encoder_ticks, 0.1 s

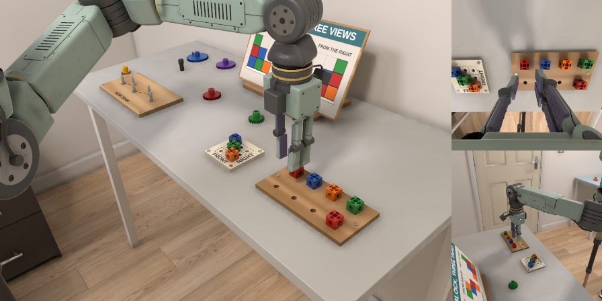R joints -50 108 86 108 71 89 -70, 689 -49 71, -1 1 -100, 21 -98 -1, 31. Torso joints 562. Camera 369 -553 475, 30 78 -55, 91 -41 -8
1481,3280,3023,3274,2858,3060,1247,31,562

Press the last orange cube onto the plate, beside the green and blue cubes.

1589,3280,3048,3194,2865,3054,1229,31,562
